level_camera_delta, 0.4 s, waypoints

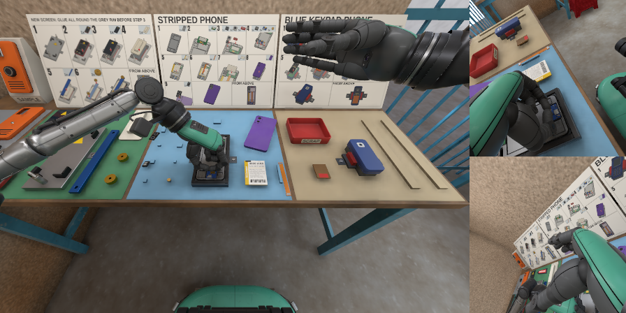R 99 83 299, -100 1 0, 1 10 100, 96, tips 15 -12 123, 21 106 124, 4 106 125, -13 107 122, -28 104 102. L -64 365 259, 1 97 -23, -100 1 0, 0, tips 18 -39 105, 19 -52 107, 7 -44 66, -10 -41 58, -22 -41 53. Base. Head 0 38. Camera 1220, 0 76 64, 100 0 0

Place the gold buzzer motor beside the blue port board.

R500500500 L411502492523502500506t500507502i499490501m500500509r500501507l500501506 B500500500
